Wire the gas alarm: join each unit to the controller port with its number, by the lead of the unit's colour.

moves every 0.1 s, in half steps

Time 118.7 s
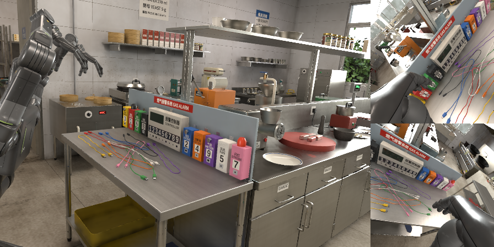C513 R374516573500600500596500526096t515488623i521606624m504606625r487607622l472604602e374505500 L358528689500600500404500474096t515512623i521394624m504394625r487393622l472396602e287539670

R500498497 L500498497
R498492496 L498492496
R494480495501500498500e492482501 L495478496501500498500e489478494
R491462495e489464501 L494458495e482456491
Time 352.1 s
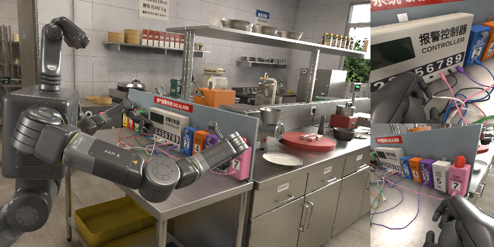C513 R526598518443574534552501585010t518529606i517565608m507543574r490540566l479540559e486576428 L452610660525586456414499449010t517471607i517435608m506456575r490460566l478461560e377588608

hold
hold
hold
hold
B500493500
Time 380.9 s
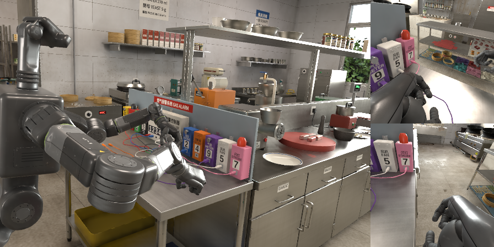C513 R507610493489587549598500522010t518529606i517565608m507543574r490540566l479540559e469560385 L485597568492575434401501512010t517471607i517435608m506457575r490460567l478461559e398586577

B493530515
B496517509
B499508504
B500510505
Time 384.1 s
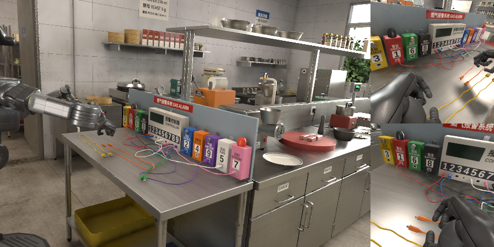C513 R391610650469587539578500562010t518529606i517565608m507543574r490540566l479540559e401560538 L338597708522574437405501468010t517471607i517435608m506457575r490460567l478461559e253586680

hold
hold
hold
hold
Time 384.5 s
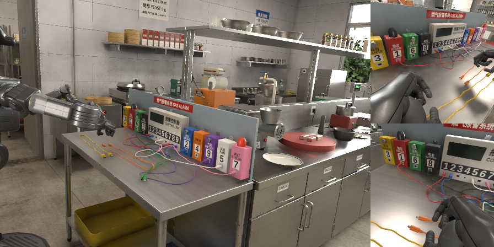C513 R390610651469586539578500562010t518529606i517565608m507543574r490540566l479540559e399560539 L337597708522575437405500468010t517471607i517435608m506457575r490460567l478461559e251586681

hold
hold
hold
hold
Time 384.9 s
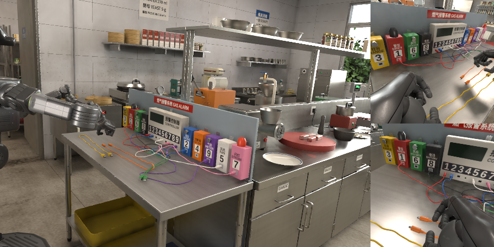C513 R389610652469587539578500562010t518529606i517565608m507543574r490540566l479540559e399560540 L336597709522574437405500468010t517471607i517435608m506457575r490460567l478461559e251586681

hold
R493514510t500501499i500499499
R487534523t500506498i501494498m500500499r500500499l500500499
R481558538t500503499i500497499m499500500r501500500l500499500
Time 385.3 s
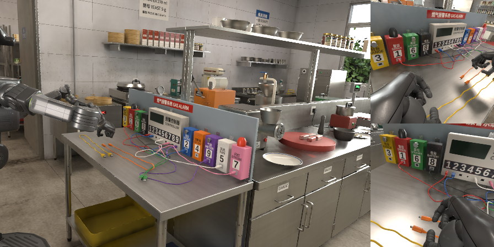C513 R389614654469587539578500562005t518532605i518562607m507543573r490540565l479539559e400563542 L337597709522574437405500468010t517471607i517435608m506457575r490460567l478461559e251586681

R480568543t500507497i501493497m500500498r500500498l500500498 L497498500
R481568538t500497501i500503501m500500501r500500501l500500501
R484560531
R487548517i499504502
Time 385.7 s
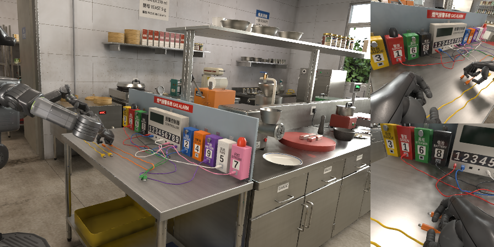C513 R386627661468587539578500563007t518531606i518563607m506543574r490540566l478539560e398575549 L337597709522574437405500468010t517471607i517435608m506457575r490460567l478461559e251586681

R488536506
R490524497
R489518494
hold
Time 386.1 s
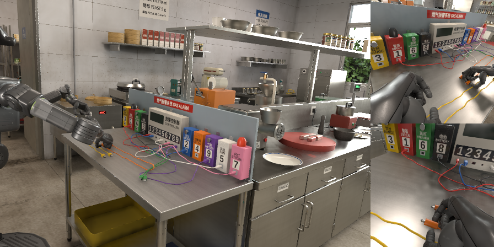C513 R384632661469586539578500562008t518530606i518564608m506543574r490540566l478539560e397579550 L337597709522574437405500468010t517471607i517435608m506457575r490460567l478461559e251586681

hold
hold
Rt500500501m500501500
Rt499499501
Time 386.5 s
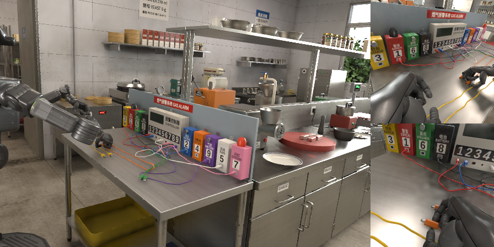C513 R384632661469587539578500562008t518531606i518564607m506543574r490540566l478539560e397579550 L337597709522574437405500468010t517471607i517435608m506457575r490460567l478461559e251586681

Rt499502501i500498500
R499504502t500504500i501495500
R502504504
Rt500503500i501495500
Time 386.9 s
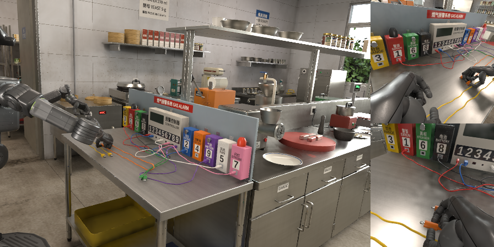C513 R384632662469586539578500563003t518533606i519559607m507544574r490540566l478539560e397579551 L337597709522574437405500468010t517471607i517435608m506457575r490460567l478461559e251586681

R502504501t499500500i499500500
Rt500505497i501494497m500500499r500500499l501500499
Rt501514493i503487493m500500497r500500497l501500497
R498504499t502519490i504483490m500500497
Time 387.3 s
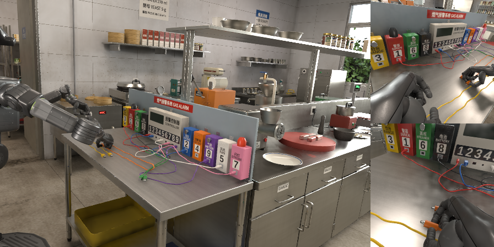C513 R385632662469586539578500563001t519535605i519557606m507544572r490540564l479539558e397579551 L337597709522574437405500468010t517471607i517435608m506457575r490460567l478461559e251585681

R497500498i504483490m500500497r500500497l501500497
R497480498m500500497r500500497
R500456497t501518490m500500497r500500497l500500498
R511430496500506500500t501517491i503484491m500500497r500500497l500500498
